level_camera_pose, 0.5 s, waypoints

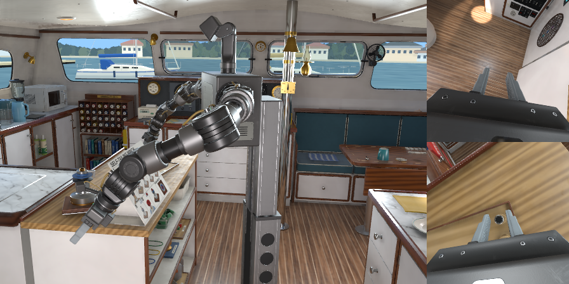R -430 602 2385, -46 85 24, 46 0 89, 35. L -379 516 1009, -64 77 -1, -1 0 100, 37. Camera 707, 0 23 97, 100 -1 0
R393650846454585524546500589035 L405629502436577499499500600037

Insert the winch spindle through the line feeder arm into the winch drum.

R393653846454585524546500589035
